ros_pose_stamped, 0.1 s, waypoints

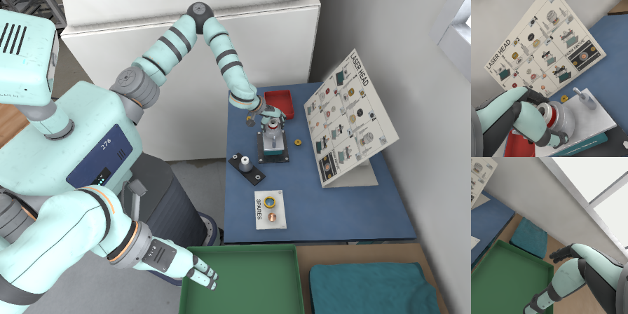R 480 -139 351, 0 0 -100, 100 0 0, 81, tips 13 -10 103, 18 89 104, 3 90 105. L 448 410 121, -1 -1 -100, -78 -62 1, 53, tips 13 -9 105, 17 -75 107, 3 -73 105. Base. Camera 636 -160 801, -32 48 -82, 91 41 -11
right_pose: {position: {x: 0.4800, y: -0.1388, z: 0.3508}, orientation: {x: -0.707, y: -0.707, z: 0.001, w: 0.001}}
right_gripper: {position: 0.0806}
right_thumb: {thumb_x: 0.0126, thumb_y: -0.0103, thumb_z: 0.1033}
right_index: {index_x: 0.0178, index_y: 0.0890, index_z: 0.1043}
right_middle: {middle_x: 0.0034, middle_y: 0.0896, middle_z: 0.1053}
left_pose: {position: {x: 0.4485, y: 0.4098, z: 0.1206}, orientation: {x: 0.900, y: -0.435, z: -0.001, w: 0.005}}
left_gripper: {position: 0.0530}
left_thumb: {thumb_x: 0.0131, thumb_y: -0.0085, thumb_z: 0.1046}
left_index: {index_x: 0.0172, index_y: -0.0748, index_z: 0.1073}
left_middle: {middle_x: 0.0032, middle_y: -0.0733, middle_z: 0.1053}
base: {forward: 0.0000, left: 0.0000, turn_left: 0.000}

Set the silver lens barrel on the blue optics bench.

right_pose: {position: {x: 0.4800, y: -0.1385, z: 0.3509}, orientation: {x: -0.707, y: -0.707, z: 0.000, w: 0.001}}
left_pose: {position: {x: 0.4495, y: 0.4105, z: 0.1401}, orientation: {x: 0.899, y: -0.439, z: 0.000, w: 0.004}}
left_gripper: {position: 0.0393}
left_thumb: {thumb_x: 0.0141, thumb_y: -0.0295, thumb_z: 0.1015}
left_index: {index_x: 0.0176, index_y: -0.0700, index_z: 0.1079}
left_middle: {middle_x: 0.0035, middle_y: -0.0627, middle_z: 0.1038}
